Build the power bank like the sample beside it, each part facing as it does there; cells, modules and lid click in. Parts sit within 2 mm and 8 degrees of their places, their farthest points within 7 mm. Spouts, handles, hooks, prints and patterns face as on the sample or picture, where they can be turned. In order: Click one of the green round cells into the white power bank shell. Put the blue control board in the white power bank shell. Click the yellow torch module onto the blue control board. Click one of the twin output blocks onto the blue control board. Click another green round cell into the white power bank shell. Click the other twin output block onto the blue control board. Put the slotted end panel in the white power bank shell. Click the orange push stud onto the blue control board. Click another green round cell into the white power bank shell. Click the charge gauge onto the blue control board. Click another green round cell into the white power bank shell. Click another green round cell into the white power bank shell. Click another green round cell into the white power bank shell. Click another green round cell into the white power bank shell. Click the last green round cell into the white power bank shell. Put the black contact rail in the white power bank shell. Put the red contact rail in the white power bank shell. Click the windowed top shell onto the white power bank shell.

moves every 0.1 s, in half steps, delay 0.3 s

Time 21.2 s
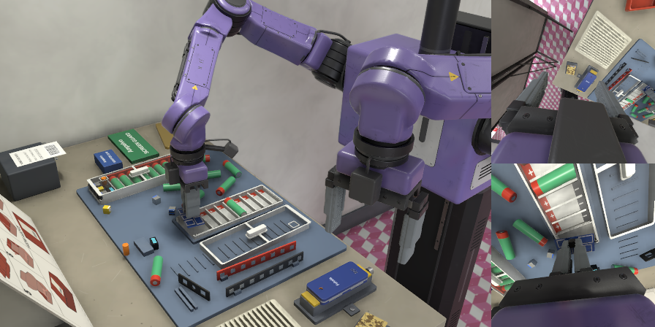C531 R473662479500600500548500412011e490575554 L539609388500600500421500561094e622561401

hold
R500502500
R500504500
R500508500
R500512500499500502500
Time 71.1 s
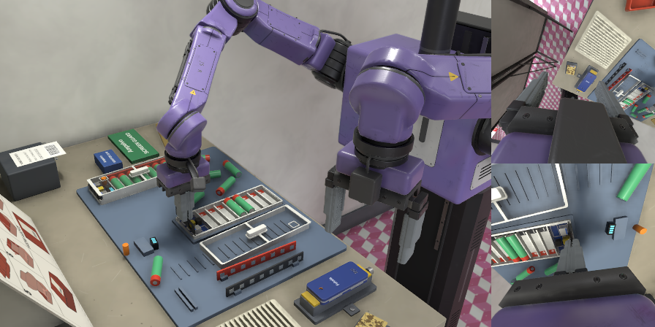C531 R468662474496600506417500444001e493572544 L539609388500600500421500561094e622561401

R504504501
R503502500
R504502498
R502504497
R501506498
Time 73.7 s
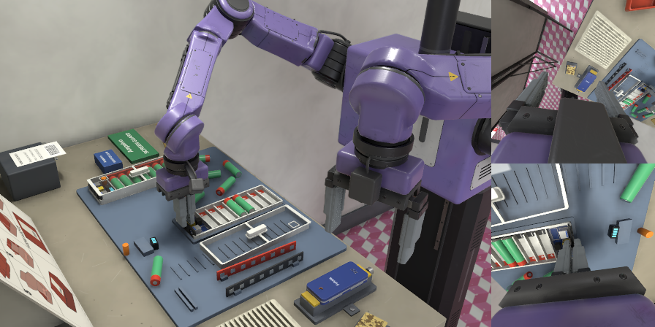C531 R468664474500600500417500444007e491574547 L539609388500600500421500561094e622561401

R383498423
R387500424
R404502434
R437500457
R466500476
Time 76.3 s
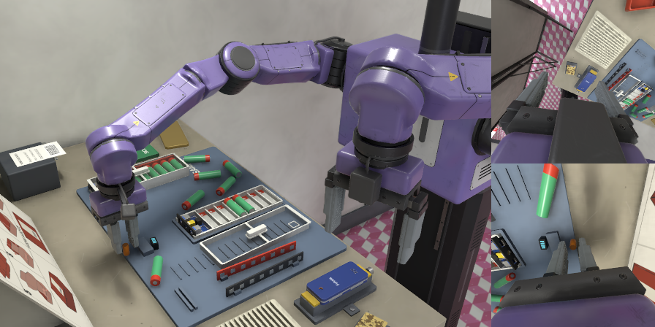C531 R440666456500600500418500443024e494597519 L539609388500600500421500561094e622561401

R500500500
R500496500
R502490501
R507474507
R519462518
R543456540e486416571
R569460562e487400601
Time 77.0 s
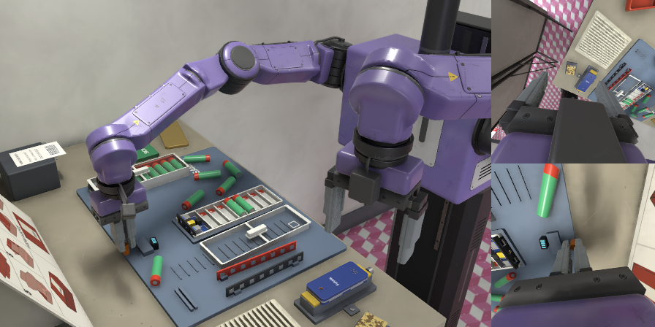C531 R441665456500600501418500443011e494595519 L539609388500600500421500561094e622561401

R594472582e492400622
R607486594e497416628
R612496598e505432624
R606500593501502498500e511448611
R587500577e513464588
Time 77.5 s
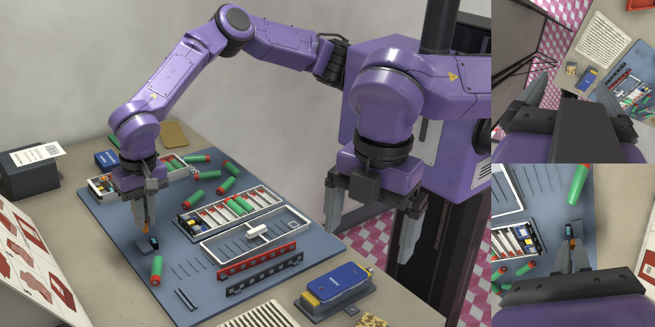C531 R454658468499600500418499443011e491577539 L539609388500600500421500561094e622561401

R567500558e511478564
R539500535e506488536
R519502518501500498500e503494517
hold
R502506501
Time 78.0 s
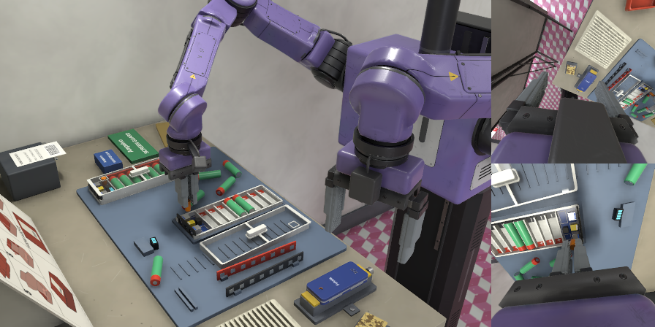C531 R470658482499600500417499444011e493570555 L539609388500600500421500561094e621561401

R500508500
R500512500
R500512500
hold
hold
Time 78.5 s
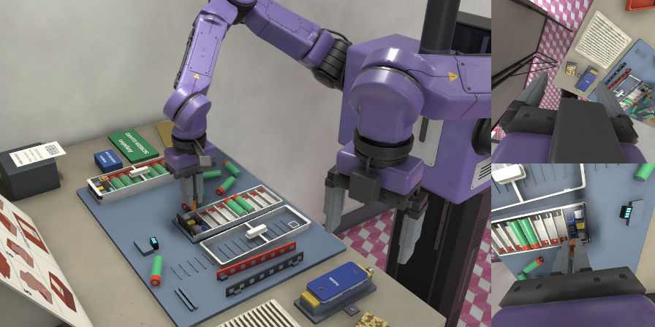C531 R472659484500600500417500444011e493570557 L539609388500600500421500561094e622561401

hold
R500500500
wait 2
R500502500
R501506498
R501510498
R501514498
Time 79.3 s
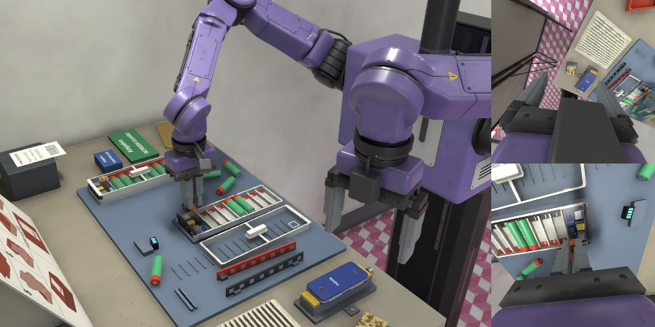C531 R472660484500600500417500444011e493570557 L539609388500600500421500561094e622561401

R500516500
R500516500
R500516500
R500516500
R500514500
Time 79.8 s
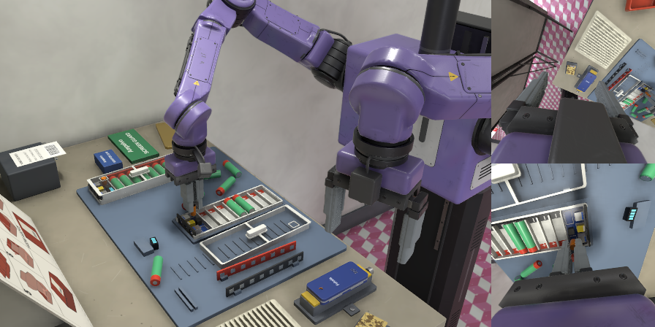C531 R472663483500600500417500444011e493571556 L539609388500600500421500561094e622561401

R500512500
R500508500
hold
hold
hold
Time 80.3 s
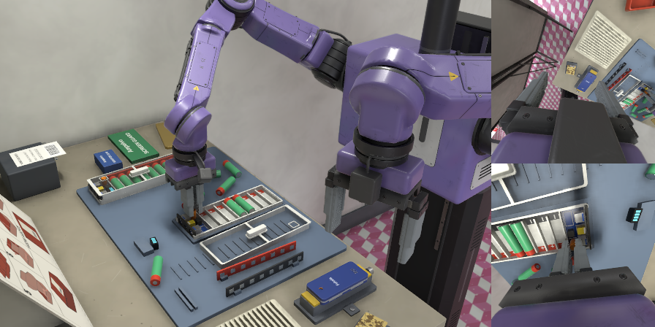C531 R472665483500600500417500444011e492572556 L539609388500600500421500561094e622561401

R500502500500500500510
R500498500500500500506
R500484500
R500472500
R502474501
R500486500500500500483
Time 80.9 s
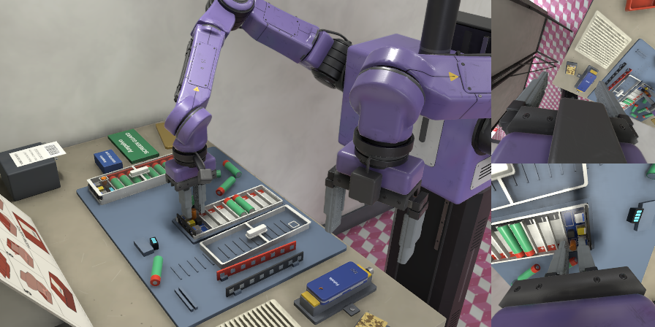C531 R472665483500600500417500444017e492572556 L539609388500600500421500561094e622561401

R499498502
R499504502
R499508502
R502514501
R500520500
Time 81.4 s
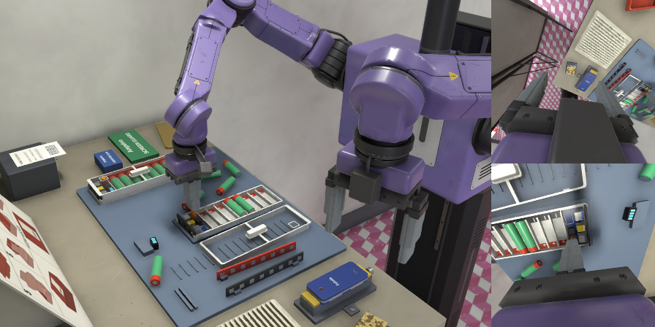C531 R472662483500600500417500444000e493571557 L539609388500600500421500561094e622561401

R500526500
R500528500
R500536500
R500536500
hold
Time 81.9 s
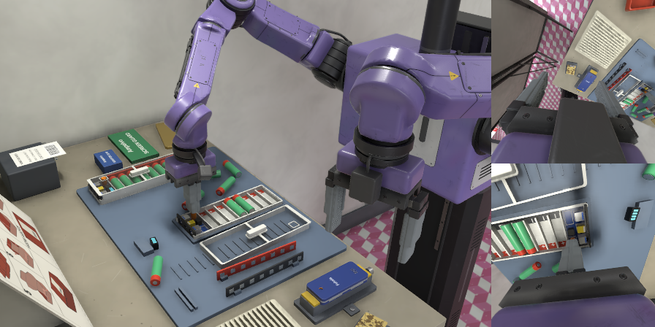C531 R472664484499600500417499444000e492572556 L539609388500600500421500561094e622561401

hold
R499516502
R499498502
R498492506502496497500
R497488515501490498500
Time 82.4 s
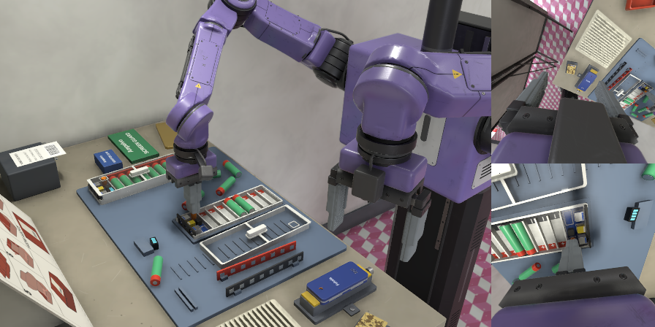C531 R472664484498600499417498444000e492572556 L540609388500600500421500561094e621561401

R496486539500472500500
R493486564498454499540
R492490583498442499540
R488496585500440500540
R491498565500454500538
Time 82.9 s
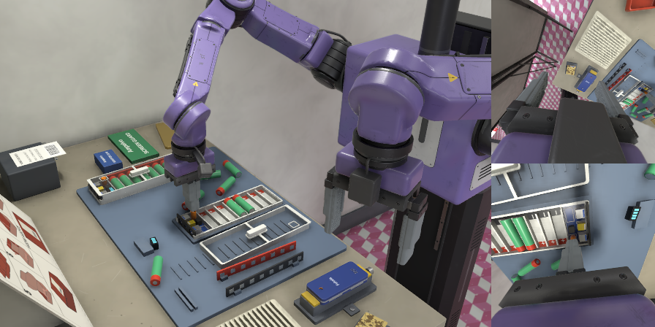C531 R471662487500600500422500437000e493571561 L539609388500600500421500561094e622561401

R495500538502470501500
R498500516
R501504506
R500508503
R500512500e499498494
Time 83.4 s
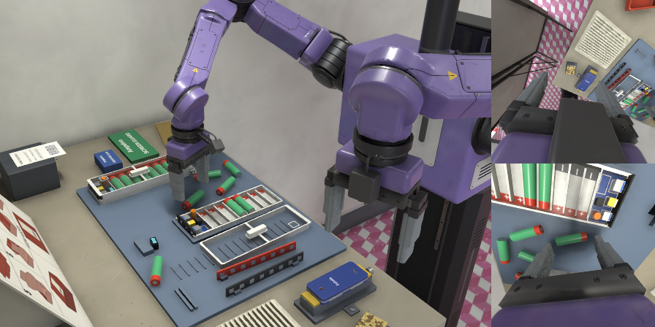C531 R470661500500600499446499416078e494572573 L539609388500600500421500561094e622561401

R500512500e499498494
Re499498494
R500504500
hold
hold
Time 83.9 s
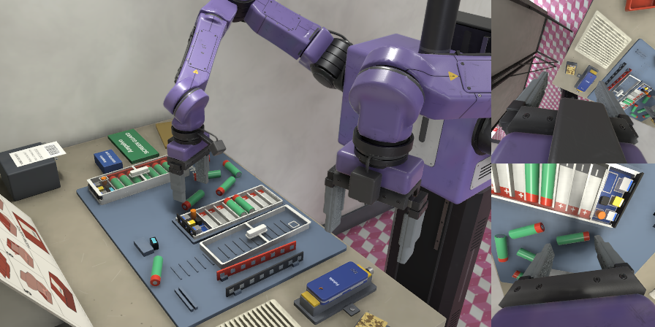C531 R470663501500600500448500414078e494572572 L539609388500600500421500561094e622561401

R501504498
R502508497
R502516497
R501522498
R500520500
R499514502
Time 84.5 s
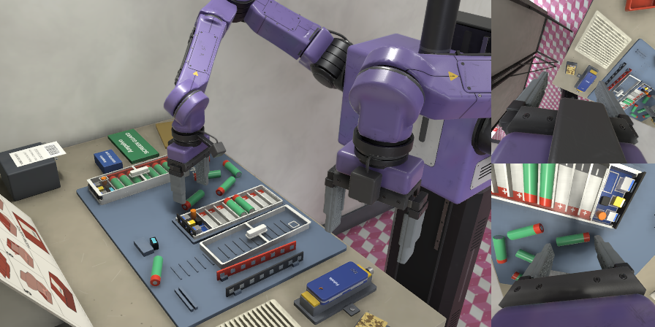C531 R470664501500600500448500415078e494572572 L539609388500600500421500561094e622561401

hold
R500502500500500500460
R500500500500500500460
R500500500500500500460
R500500500500500500490
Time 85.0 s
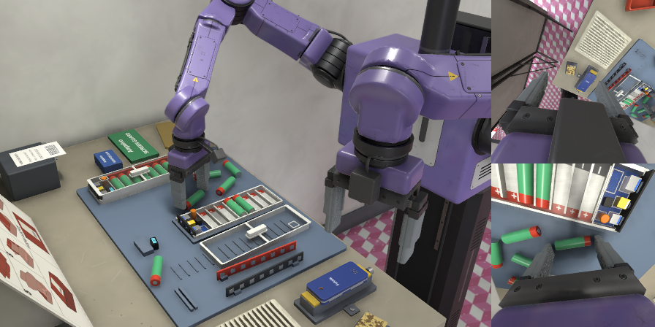C531 R470667501500600500448500415078e493574571 L539609388500600500421500561094e622561401

R500498500500500500490
R500494500500500500490
R500486500
R503470500500506500500
R508458499500514500500
R521458498500534500500
R536466498500556500500
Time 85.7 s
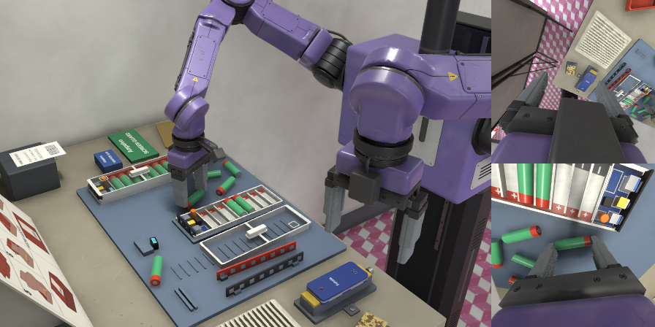C531 R470666500500600500448500415065e493573572 L539609388500600500421500561094e622561401

R548480498500578500500
R557492496500592500500e514482505
R561498497500600500500e512482501
R564500497500604500500e511482498
R564498497498606499500e510484500
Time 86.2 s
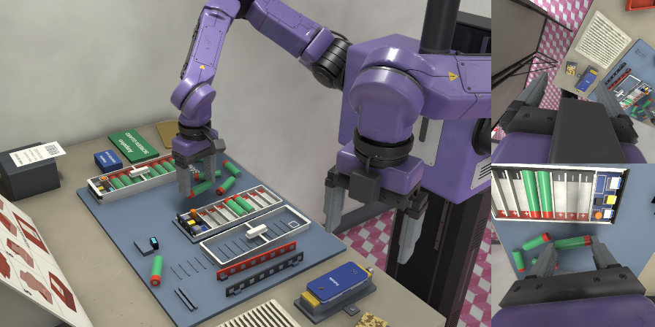C531 R474659500500600500427500431065e496570574 L539609388500600500421500561094e622561401

R564500497498606499500e510486497
R562500495500606500500
R562500495500606500500
R562498495500606500500
R562498495500604500500
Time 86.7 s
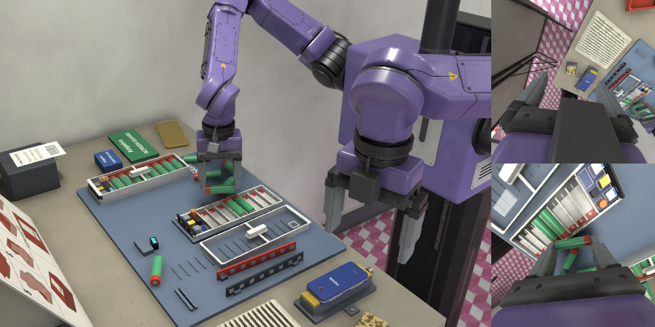C531 R489659499500600500400500505065e498566573 L539609388500600500421500561094e622561401

R556498498500594500500
R548500498500580500500
R533500499498554499500
R518500498498532499500
R507502500
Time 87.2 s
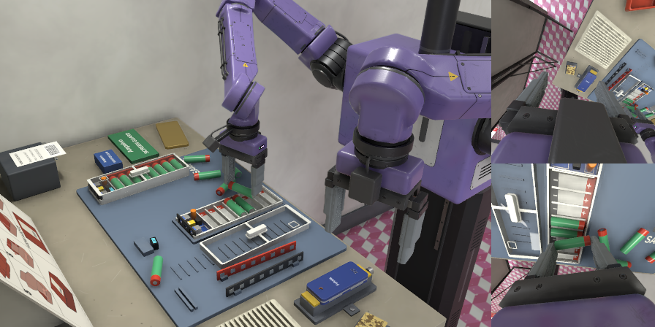C531 R500659499500600500425500566065e500563572 L539609388500600500421500561094e622561401

hold
R500508500
R500510500
R500510500
R500508500
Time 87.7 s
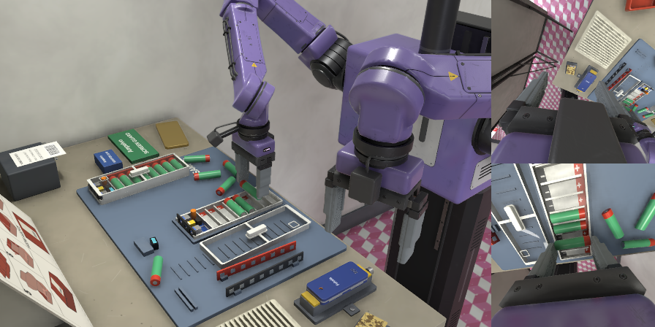C531 R504659498500600500443500582065e500563571 L539609388500600500421500561094e622561401

hold
hold
hold
R501502498
R501506498
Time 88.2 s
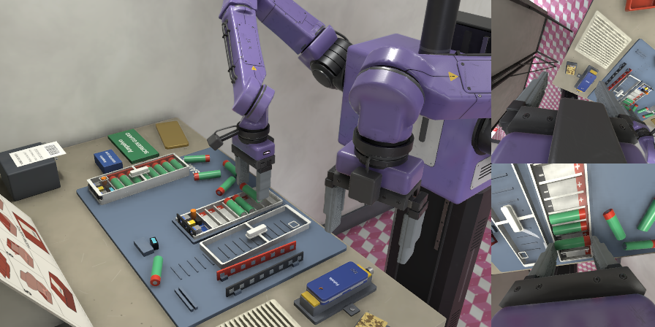C531 R504661498500600500443500582065e500563571 L539609388500600500421500561094e622561401

R501510498
R501514498
R500516500
R500516500
R500516500
R500516500
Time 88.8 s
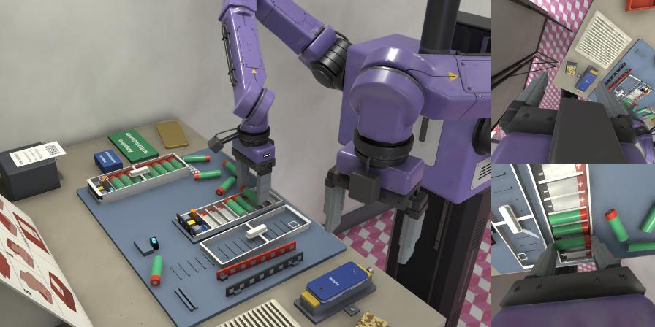C531 R505663498500600500443500582065e499564570 L539609388500600500421500561094e622561401

R500516500
R500514500
hold
hold
hold
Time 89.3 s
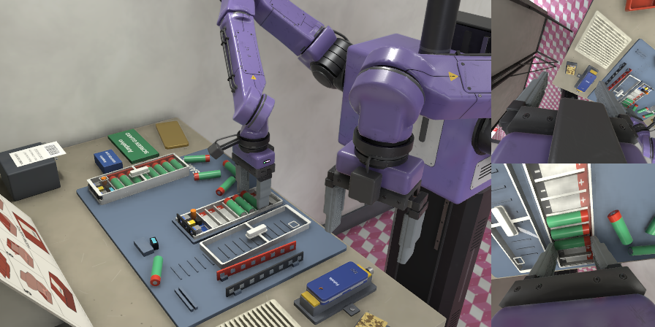C531 R505666498500600500443500582065e498565568 L539609388500600500421500561094e622561401

hold
R500502500500500500510
R500498500500500500506
R500486500
R498474499
R497476498
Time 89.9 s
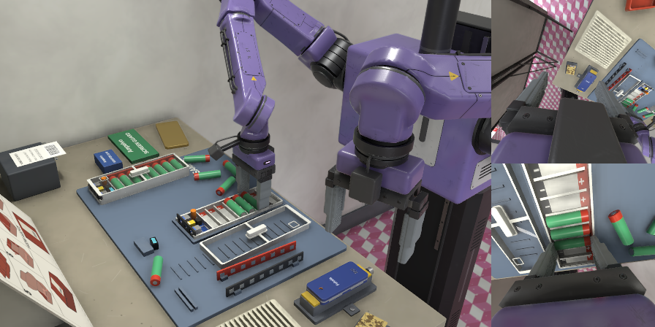C531 R505667498500600500443500582073e498565567 L539609388500600500421500561094e622561401

R494486498500500500460
R494498498500500500460
R497502498500500500460
R500508500500500500469
R502514501
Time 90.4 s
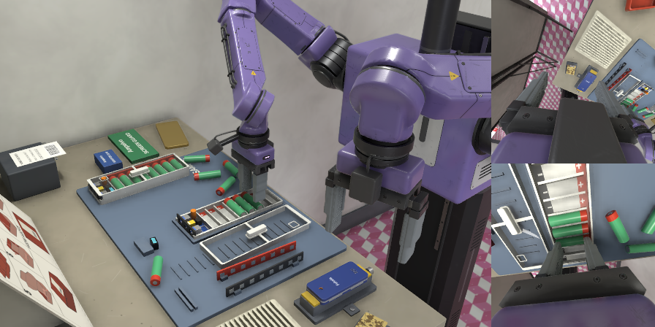C531 R504664498500600500443500582031e498564569 L539609388500600500421500561094e622561401

R502518501
R500522500
R500522500e497500483
R500526500e496502482
R500528500e496504485
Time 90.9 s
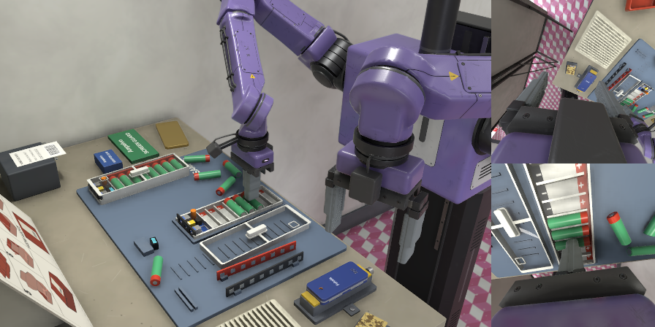C531 R504666498500600500443500582000e498565568 L539609388500600500421500561094e622561401

hold
hold
hold
hold
R500512500
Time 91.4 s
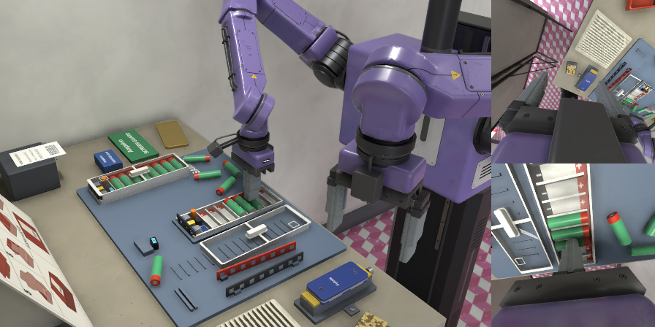C531 R504666498499600499443500582000e498564567 L540609388500600500421500561094e622561401

R498496499
R493490495
R484486488501502498500
R461480472500506500500
R433478452500508500534
R404482429500510500500
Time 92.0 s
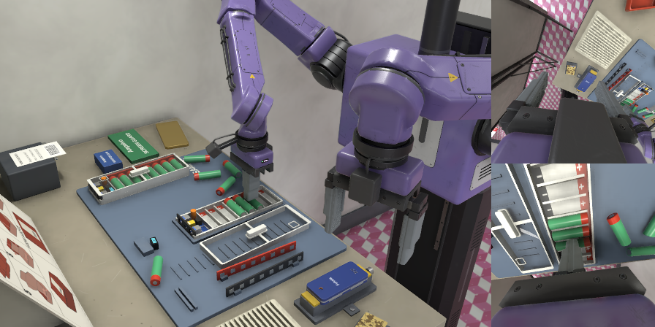C531 R503665497500600500443500582000e498564567 L539609388500600500421500561094e622561401

R382490413500512500500
R373498406500514500500
R369500404500516500500
R368500403499516502500
R371500405499514502500
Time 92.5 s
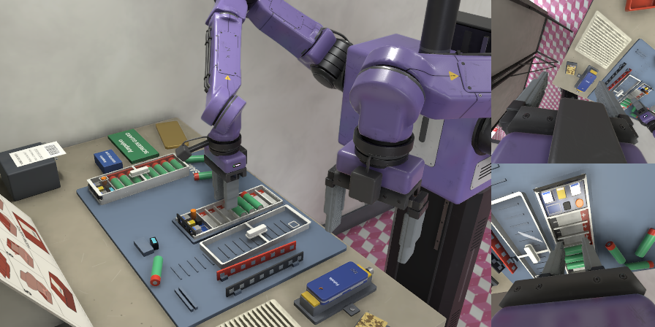C531 R487662485500600501449500586034e496566560 L539609388500600500421500561094e622561401

R387500414499512502500
R405500430499510502500
R438500453499508502500
R464500474
R485500490
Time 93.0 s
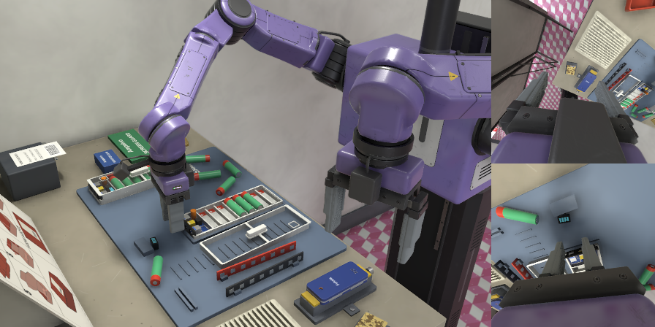C531 R459662465501600501458500591034e492578536 L539609388500600500421500561094e622561401

R495502497
R498508499
R500512500
R500512500
R499508502
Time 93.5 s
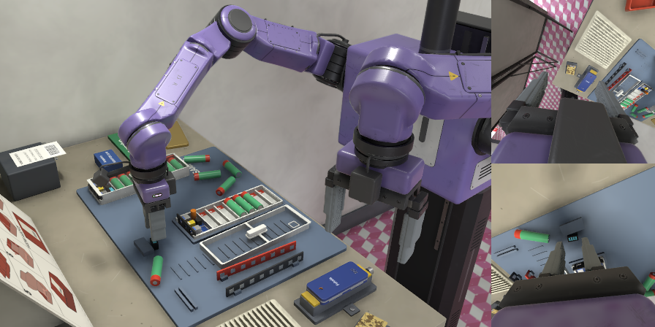C531 R455662462500600501460500592034e492581532 L539609388500600500421500561094e622561401

hold
hold
R500502500
hold
hold
hold
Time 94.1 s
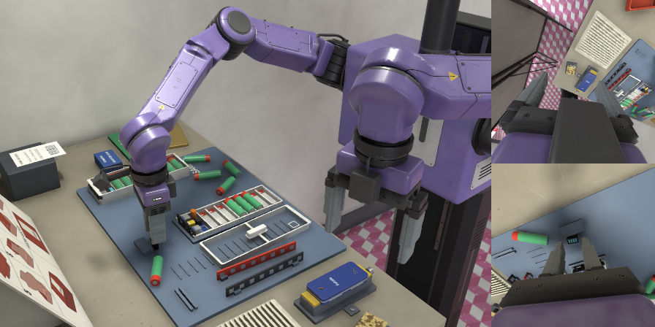C531 R455664462500600500460500592034e492582532 L539609388500600500421500561094e622561401

R502504501500498500500
R502508501500494500500
R502516501
R500520500
R500518500
R500512500
hold
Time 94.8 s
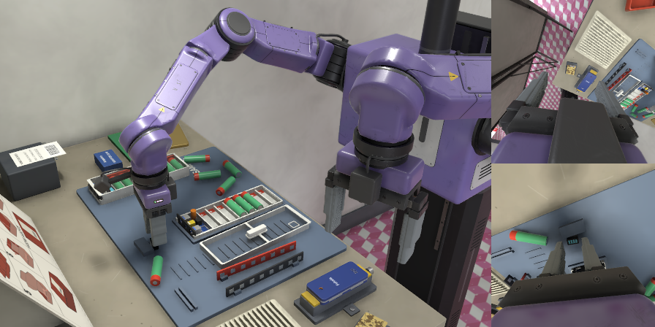C531 R455666462500600501458500591034e491583532 L539609388500600500421500561094e622561401

hold
hold
R500500500500500500466
hold
hold
hold
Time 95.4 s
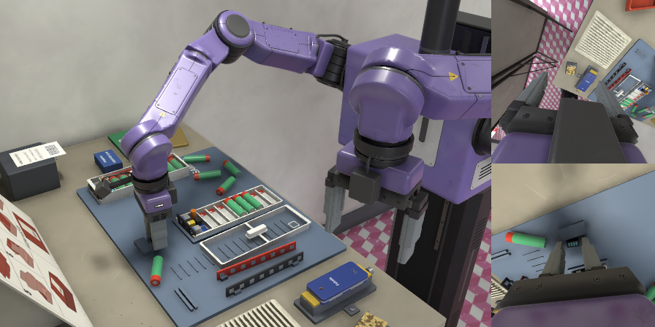C531 R455667462500600500458500591034e491584531 L539609388500600500421500561094e622561401

R500498500
R500494500
R503482502
R510466507500498500500e507472510
R530458517500494500500
R557458531500488500500
R586470544500484500500
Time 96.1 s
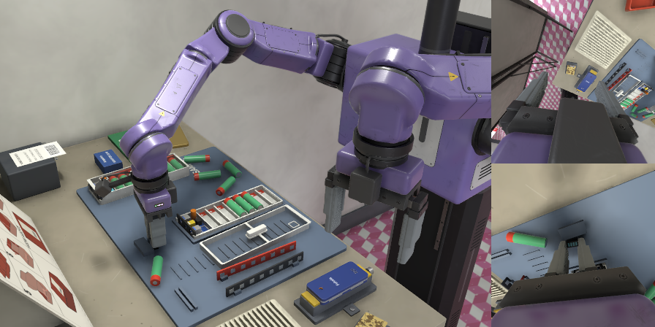C531 R455666462500600500458500591021e492582532 L539609388500600500421500561094e622561401

R606482554500480500500
R606492554501480498500
R589498547501482498500
R563500533501488498500
R536500518
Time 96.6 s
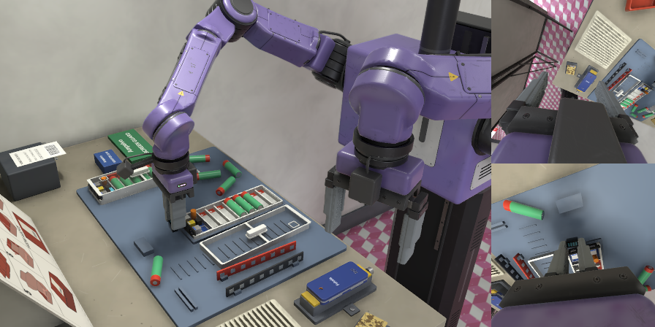C531 R469659469499600500449500586021e494571544 L539609388500600500421500561094e621561401

R516502509
hold
R500506500
R500510500
R500512500
